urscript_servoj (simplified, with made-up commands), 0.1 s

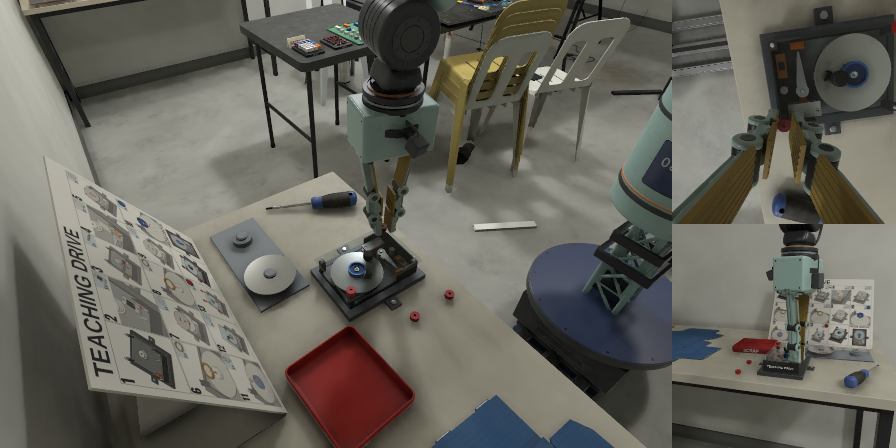R joints 16 48 98 0 34 90, 812 -225 853, 0 0 -100, 96 -28 0, 14. Torso joints 130. Base. Camera 1180 197 1360, -39 -62 -68, -84 55 -3
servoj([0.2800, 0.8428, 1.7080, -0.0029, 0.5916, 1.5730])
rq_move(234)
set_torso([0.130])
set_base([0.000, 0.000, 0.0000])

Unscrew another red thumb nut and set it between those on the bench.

servoj([0.2800, 0.8426, 1.7086, -0.0033, 0.5906, 1.4993])
rq_move(244)
set_base([0.000, 0.000, -0.0002])
